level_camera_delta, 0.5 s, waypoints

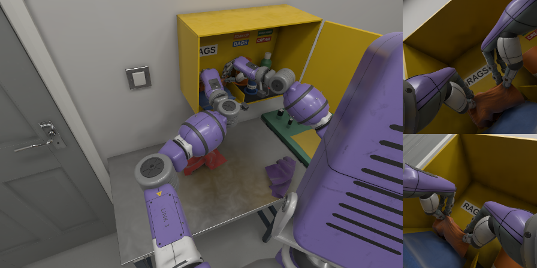R 105 430 761, -56 68 47, -53 -73 44, 2, tips 17 34 124, 21 50 126, 9 51 126, -12 47 122. L 23 428 726, -32 51 80, 19 86 -47, 0, tips 15 -36 124, 22 -49 125, 7 -52 127, -13 -47 122. Base. Camera 824, 1 70 71, 100 -2 0

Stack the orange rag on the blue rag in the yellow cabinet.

R513524471491500496499t503540478i497475487m496488493r500500500 L512524472490499496500t506461479i496525487m498515492r500501500 B500500500
